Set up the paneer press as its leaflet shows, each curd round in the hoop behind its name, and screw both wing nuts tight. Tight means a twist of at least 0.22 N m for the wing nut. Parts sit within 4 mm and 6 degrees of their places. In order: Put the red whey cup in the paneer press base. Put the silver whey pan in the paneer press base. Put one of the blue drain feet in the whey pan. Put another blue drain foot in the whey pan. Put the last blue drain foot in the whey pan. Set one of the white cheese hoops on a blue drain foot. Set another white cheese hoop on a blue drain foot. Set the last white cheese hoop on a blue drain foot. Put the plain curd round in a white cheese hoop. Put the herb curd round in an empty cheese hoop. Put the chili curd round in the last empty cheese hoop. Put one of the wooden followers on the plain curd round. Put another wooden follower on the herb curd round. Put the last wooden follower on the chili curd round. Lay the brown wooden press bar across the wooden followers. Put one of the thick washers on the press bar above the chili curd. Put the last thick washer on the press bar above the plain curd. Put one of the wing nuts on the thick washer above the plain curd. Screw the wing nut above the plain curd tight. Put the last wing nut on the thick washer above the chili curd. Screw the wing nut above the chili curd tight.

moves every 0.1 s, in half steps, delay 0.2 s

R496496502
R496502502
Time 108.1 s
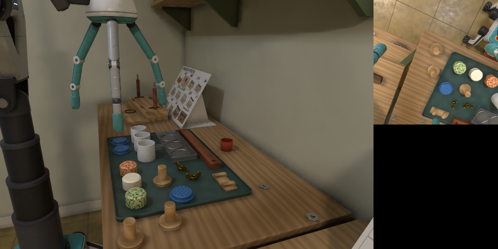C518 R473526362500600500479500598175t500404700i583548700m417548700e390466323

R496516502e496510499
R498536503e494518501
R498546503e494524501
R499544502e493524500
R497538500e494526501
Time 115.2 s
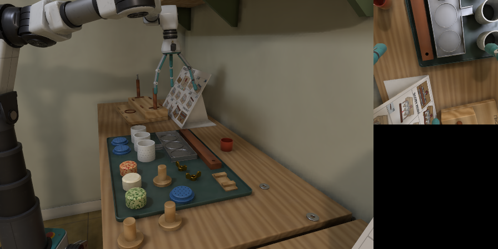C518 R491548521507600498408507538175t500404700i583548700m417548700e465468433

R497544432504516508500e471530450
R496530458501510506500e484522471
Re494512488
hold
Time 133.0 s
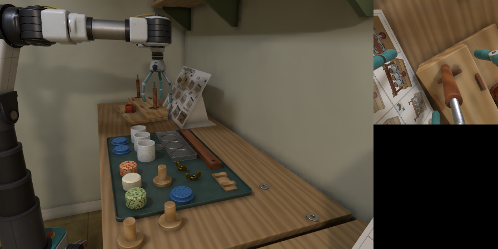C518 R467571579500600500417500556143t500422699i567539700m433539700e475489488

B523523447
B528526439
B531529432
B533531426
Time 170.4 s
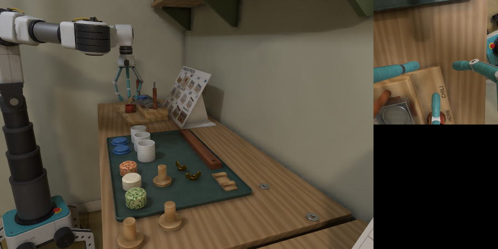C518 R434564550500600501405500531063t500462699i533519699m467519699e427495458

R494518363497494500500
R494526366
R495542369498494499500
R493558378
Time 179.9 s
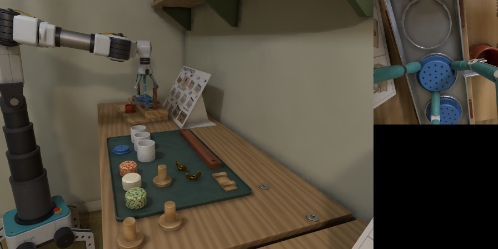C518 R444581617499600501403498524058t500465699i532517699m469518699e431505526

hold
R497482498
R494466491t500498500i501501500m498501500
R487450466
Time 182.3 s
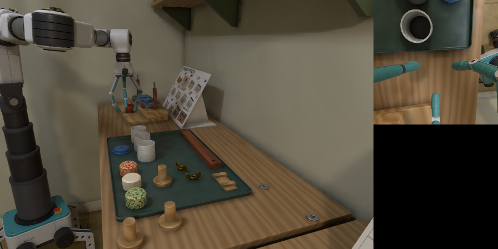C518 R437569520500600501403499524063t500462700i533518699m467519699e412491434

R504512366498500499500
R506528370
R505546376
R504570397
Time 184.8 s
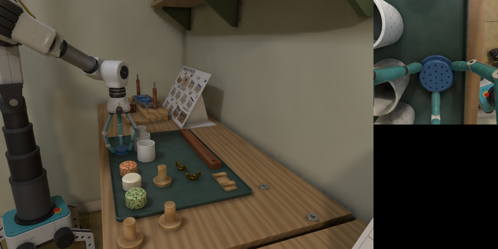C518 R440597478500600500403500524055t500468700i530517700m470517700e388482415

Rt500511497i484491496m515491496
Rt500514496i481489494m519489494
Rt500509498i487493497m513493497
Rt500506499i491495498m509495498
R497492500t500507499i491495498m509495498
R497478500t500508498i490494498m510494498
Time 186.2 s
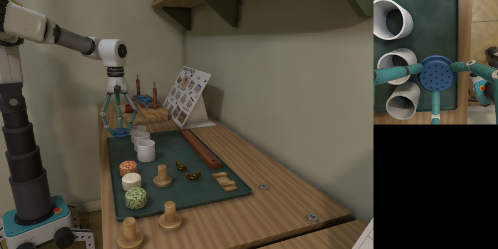C518 R440577481500600500403500524051t500469699i528516699m472516699e383480412

R483458635
R482462637
R482466639
R482468639
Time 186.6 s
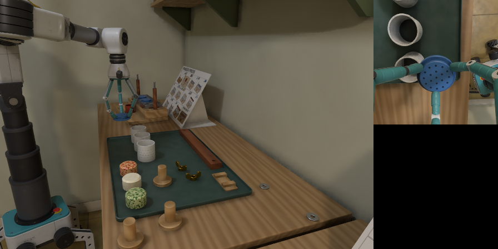C518 R437568501500600500403500524051t500469699i528516699m472516699e396484420

R483468638
R486468637
R491468638
R493468637e573516618
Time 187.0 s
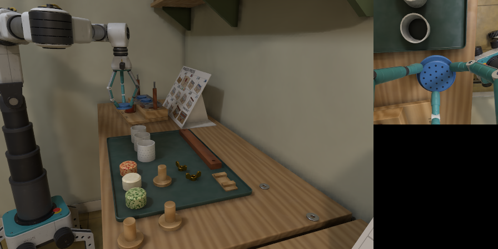C518 R435563524500600500403500524051t500469699i528516699m472516699e413490436

R498468638e566510625
R503468637e558504626
R512468636e549500625
R520468634e539498628
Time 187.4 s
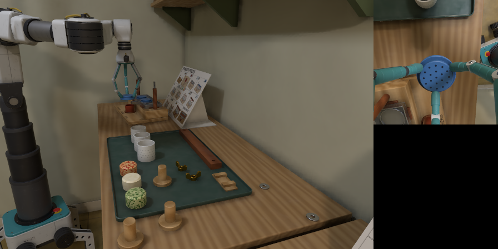C518 R434558547500600500403500524051t500469699i528516699m472516699e427493457

R531468632e530496627
R542468628e522492621
R553480623
R563494616
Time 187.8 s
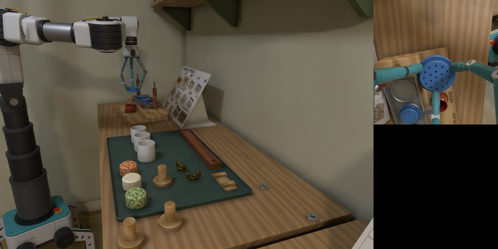C518 R438553570499600500403500524051t500469699i528516699m472516699e434493480

R562528600
R554566580
R538600554
R523620533e492554529
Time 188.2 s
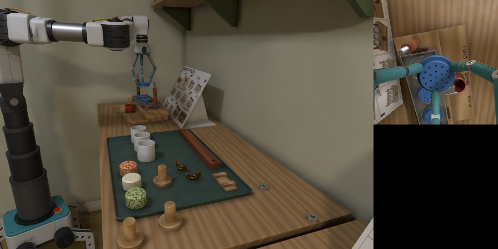C518 R448552590499600499403499524051t500469699i528516699m472516699e436493501

R513614516e493546510
R504590508e493540503
R499556502e497524498
R497526500e498516496
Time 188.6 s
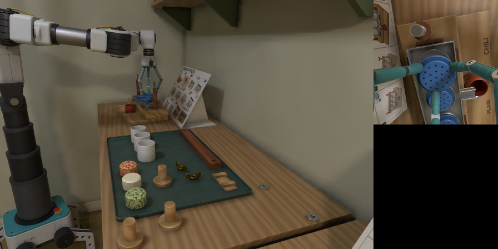C518 R453570598499600499403499524051t500469699i528516699m472516699e435500508

hold
hold
R497498500
hold
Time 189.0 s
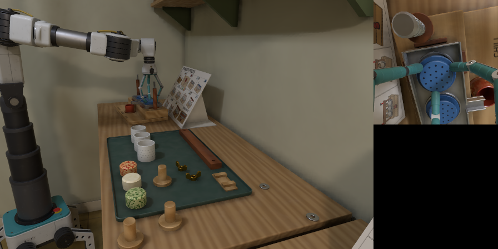C518 R453578598500600500403500524051t500469699i528516699m472516699e434503508

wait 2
R498498499
R498498499503500500500
R498502499
R498504499
R497506500i484489496
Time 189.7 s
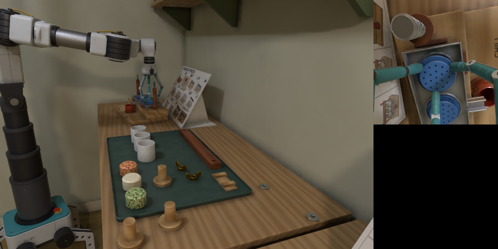C518 R454578598500600501403500524051t500469699i528516699m472516699e434504508

R497508500
R496508499
R496506499t500510498i488492497m513492497
Rt500503499i496497499m504497499
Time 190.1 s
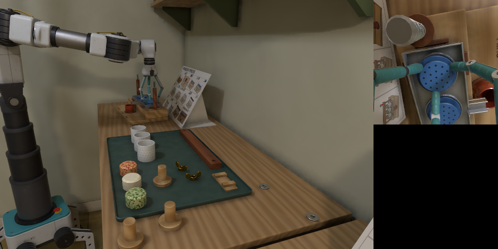C518 R454580598500600501403500524051t500469699i529516699m472516699e434504507

Rt500499500i500501500m499500500
Rt500499500i501501500m499501500
R497500500t500499500i502501500m498501500
Rt500498500i502501500m498501500
Rt500498500i502501500
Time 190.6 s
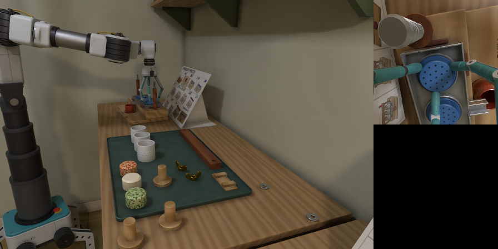C518 R454580598500600501403500524054t500467699i530517699m470517699e434505507

hold
hold
Rt500499500
Rt500498500
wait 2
Rt500499501
hold
R497488500m499501500
R497472500
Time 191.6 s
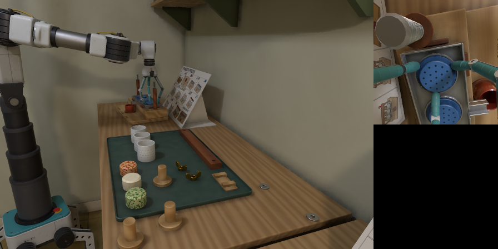C518 R454581598500600501403500524060t500463699i532518699m469518699e434505507

R496444499
R495410497
R496382492
R496364485e508436489
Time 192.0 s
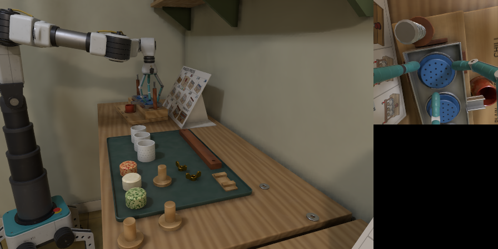C518 R454575598500600501403500524061t500463700i532518699m468519699e434504507

R495362472
R496364458
R496382433t500494500i505504501m495503501
R496406409
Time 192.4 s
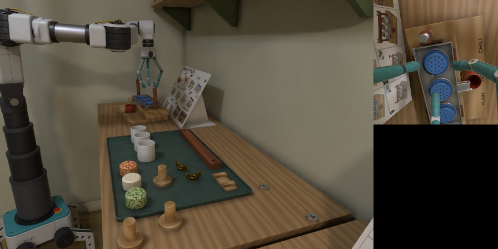C518 R454554595500600502403500524061t500463700i532518699m468519699e436494505

R495444386
R494484373i502501500m498501500
R495518369
R494542371
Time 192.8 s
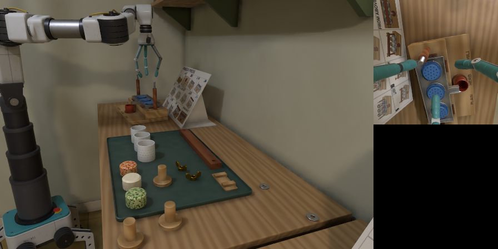C518 R453539580501600502403500524073t500457700i537522700m463521700e436488493

R494554373497500500500e468514379
R493558375e459510378
R492560377
R493560375
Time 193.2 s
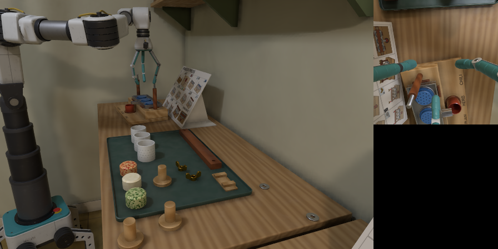C518 R453547558500600501403500524074t500457700i538522700m462522700e432490471

R493562375
R495562376
R495562376
R493564378497500500500
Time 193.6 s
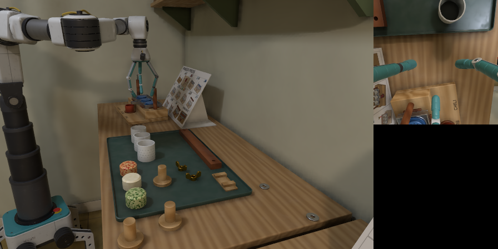C518 R453557536500600501403500524074t500457700i538522700m462522700e424491451

R493568382
R495574389
R495572411
R496562441
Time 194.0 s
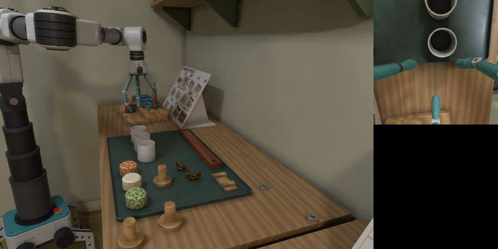C518 R452569516500600500403500524074t500457700i538522700m462522700e413490435

R496542470
R498522489
hold
hold
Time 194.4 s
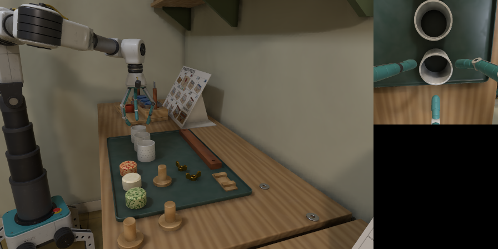C518 R452579506500600500403500524074t500457700i538522700m462522700e406489428

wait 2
R496504502
R496512502
R497526500
R497534500
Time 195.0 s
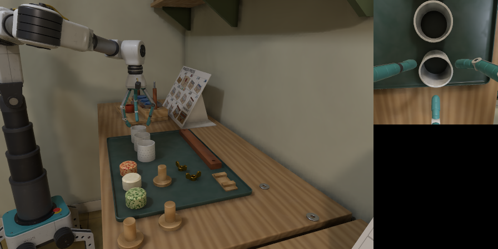C518 R452580505500600500403500524074t500457700i538522700m462522700e406489428

R497534500
R497528500
R497518500
R497510500t500503500i497498500m503498500
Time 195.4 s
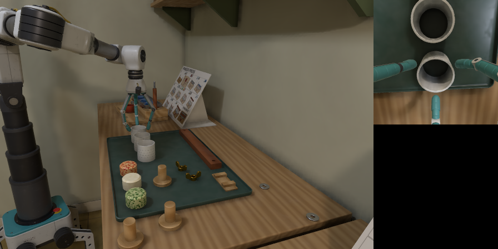C518 R452585506500600500403500524074t500457700i538522700m462522700e407490429

R497506500t500505500i495497500m505497500
Rt500505500
Rt500505500i495497500m505497500
Rt500505500i495497500m505497500
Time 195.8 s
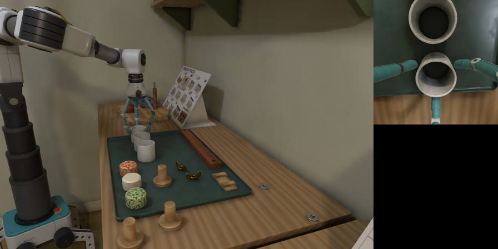C518 R452588506500600500403500524068t500460700i535520700m465520700e407490429

R497498500t500501500i499499500m505497500
Rt500505499i493496498m507496498
Rt500511497i486492496m513493496
Rt500516496i480489495m518490495
hold
Rt500513497m518489495
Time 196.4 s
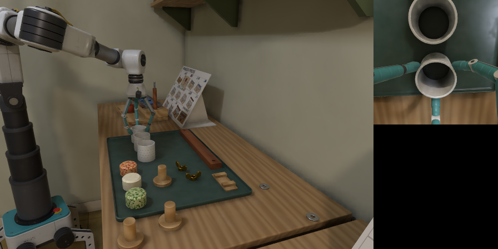C518 R452589506500600500403500524059t500464699i532518699m469518699e407490430

R497488500
R496474502m519489495
R495448514
R491424537500502500500
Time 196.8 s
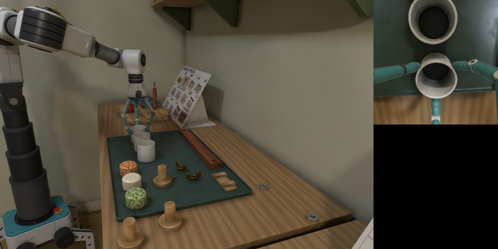C518 R452588506500600500403500524059t500465699i531519699m469518699e407490429

R489412568500504500500
R485418597500508500500
R483432618500508500500
R480448628500510500500e568516585
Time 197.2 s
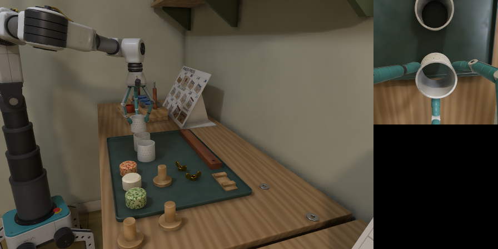C518 R451576513500600500403500526059t500465699i531519699m469518699e408490431

R480458633500510500500
R480468635500510500500
R479472637500510500500
R479476637500510500500
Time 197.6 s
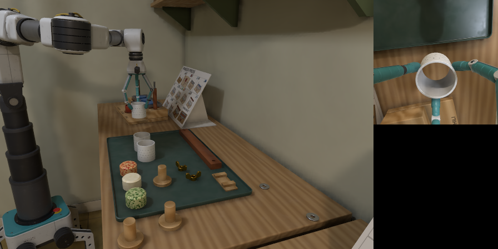C518 R449568534500600500405500531059t500465699i531519699m469518699e419493444

R479478637500512500500
R479478637501512498500
R478476639501510498500
R478476639501510498500e529502626
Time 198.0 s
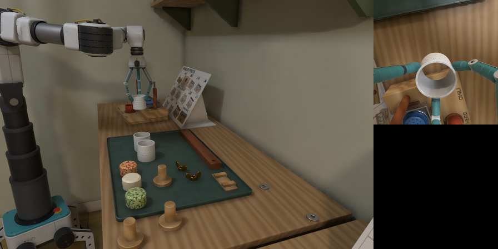C518 R445564557500600500407500537059t500465699i531519699m469518699e430496464

R478478639501510498500e522496628
R479478637501510498500
R479478637500510500500
R477478636500510500500
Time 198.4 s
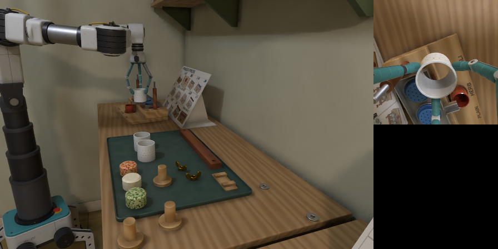C518 R442561580500600500410500543059t500465699i531519699m469518699e435497487

R479478637501510498500
R479482637501510498500
R479486637501510498500
R479494637501512498500e465488632
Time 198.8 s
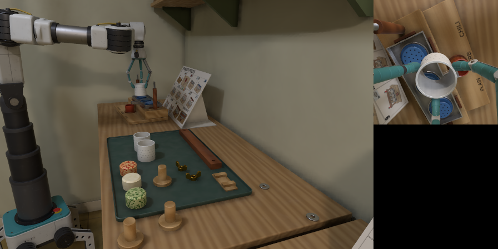C518 R439558604500600499412500548059t500465699i531519699m469518699e435496510

R478510631501510498500
R481530621503510500500
R485544594t500512498i481489495m519490495
R488550558501504498500
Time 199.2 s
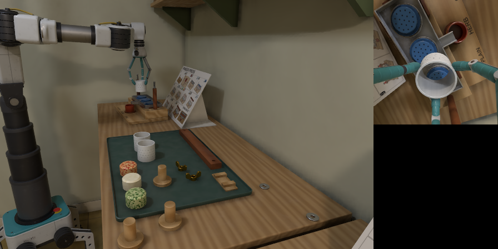C518 R436558626500600499415500553059t500465699i531519699m469518699e429494533

R494540525
hold
R497506500
hold
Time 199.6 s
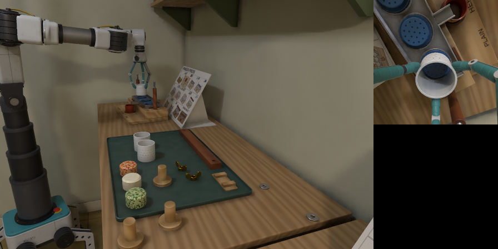C518 R435566636500600499417500555059t500465699i532518699m469518699e424497545

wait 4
R496498499
hold
hold
hold
R497498500
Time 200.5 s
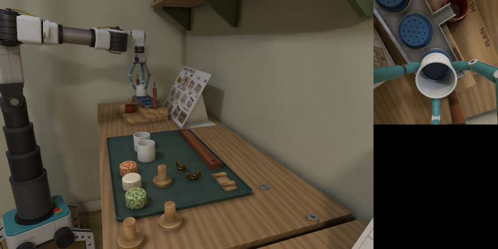C518 R435567636500600500417500555059t500465699i532518699m469518699e424498545

R497500500502500501500
R497502500
R497504500i480490495
R497508500
R497512500
R497514500
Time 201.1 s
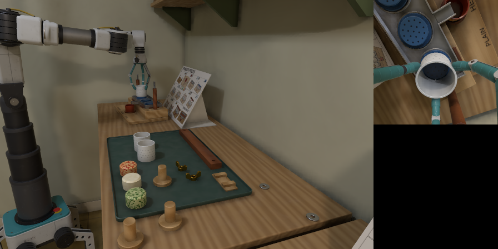C518 R435567636500600500417500555059t500465699i531519699m469518699e424499545

R496512499
R496510499
R496506499t500509499i485492497m514493497
Rt500503499i495497499m505498499
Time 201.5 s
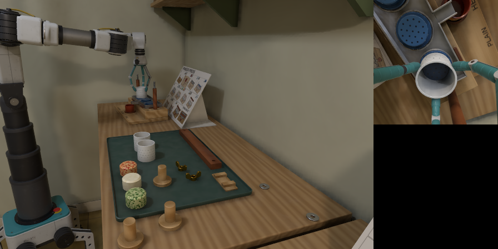C518 R435570637500600500417499555059t500465699i531519699m469518699e423500545

R498500499t500499500i501500500m499500500
Rt500499500i501501500m499501500
Rt500498500i501501500m499501500
Rt500498500i502501500m498501500
Rt500496500i504502500m496502500
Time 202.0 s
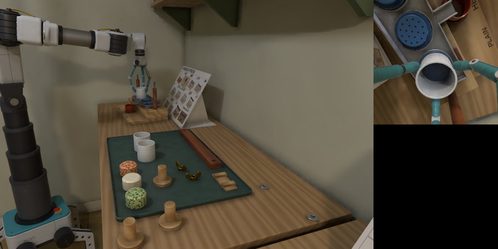C518 R435571636500600500417499555063t500463699i533520699m467519699e424500545

Rt500496500
Ri502501500
Rt500498501
hold
hold
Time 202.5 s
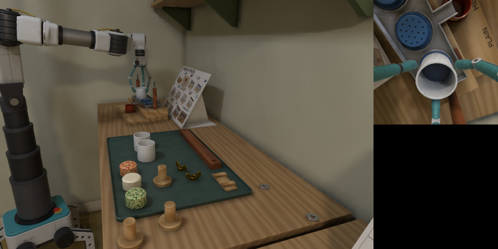C518 R435571636500600500417499555072t500457700i537522699m463521699e424501545

R496480499
R497460493
R502436470
R507426439t500499500i501500500m499500500e532464444
R512436403
R516456377
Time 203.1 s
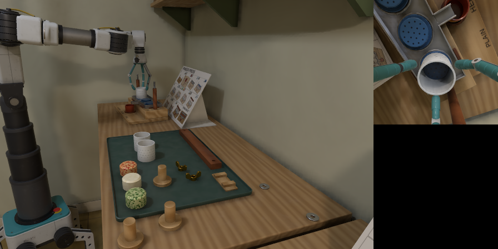C518 R435566635500600500417500555072t500457700i537522699m463521699e425498543

R518480363
R519494359
R519504359
R516510359e515504364
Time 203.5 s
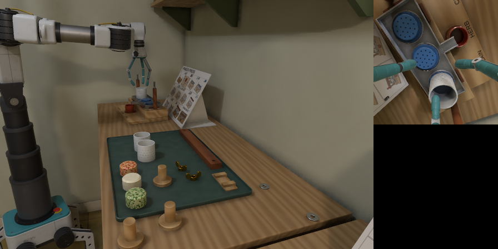C518 R438558617500600501417500555073t500457700i537521699m463521699e432495525

R516514359
R516516359
R519516359
R519514359
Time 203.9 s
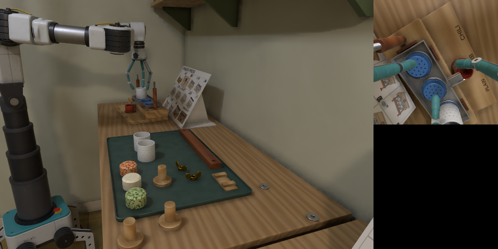C518 R442559593500600501417499555073t500457700i537521699m463521699e436496501

R519514359
R518514361
R519514359
R519514359
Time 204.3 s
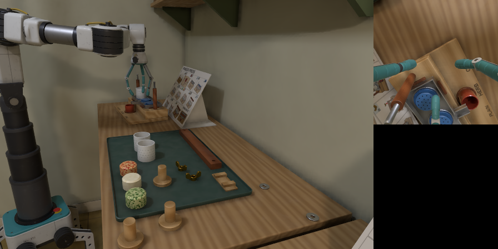C518 R446562569500600501417499555073t500457700i537521699m463521699e433497477

R519514359
R518514361
R518514361498502499500
R518514361
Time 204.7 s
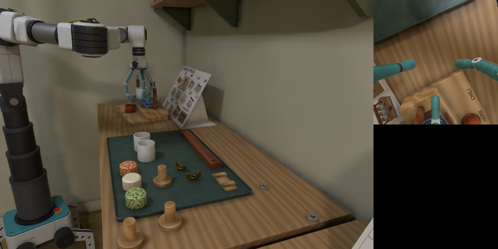C518 R449565545500600501417499555073t500457700i537521699m463521699e426496456

R517516358498500499500
R517516358
R519518359
R518522361
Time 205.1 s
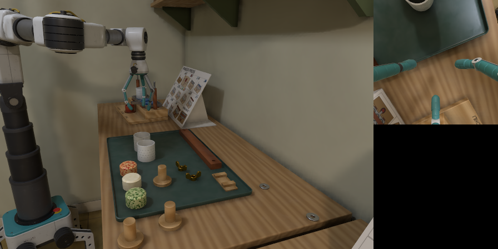C518 R453568521500600500417500556073t500457700i537521699m463521699e414492437

R517530365
R516536377e440480450
R511540408
R506538443
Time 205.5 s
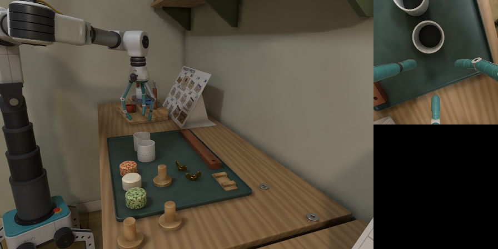C518 R457572497500600500417500556073t500457700i537521699m463521699e402486424

R501528474
hold
hold
hold
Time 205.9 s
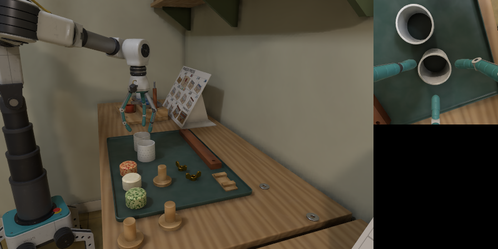C518 R459579485500600500417500556073t500457700i537521699m463521699e396485420

hold
R496504502
R498512503
R499524502
R499532502
